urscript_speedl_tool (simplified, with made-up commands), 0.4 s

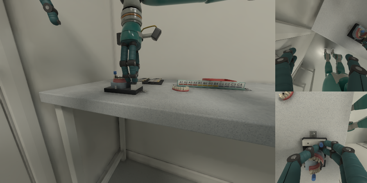R -15 29 291, 2 100 -7, -25 -7 -97, 11, tips 0 -15 145, 12 15 147, -12 11 146. L -267 -114 239, 0 100 0, 99 0 10, 126, tips 0 75 145, 12 -74 147, -12 -74 147. Base. Camera 78, 0 24 97, 100 0 0

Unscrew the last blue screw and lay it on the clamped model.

right: speedl(in_tool([0.003, 0.007, -0.081, -0.02, -0.03, 0.44]), a=5)
right: rq_move(229)
right: set_thumb([0.000, 0.000, 0.000])
right: set_index([0.000, 0.000, 0.000])
right: set_middle([0.000, 0.000, 0.000])
left: speedl(in_tool([0.000, 0.000, 0.000, 0.00, 0.00, 0.00]), a=5)
left: rq_move(0)
left: set_thumb([0.000, 0.000, 0.000])
left: set_index([0.000, 0.000, 0.000])
left: set_middle([0.000, 0.000, 0.000])
set_base([0.000, 0.000, 0.000])
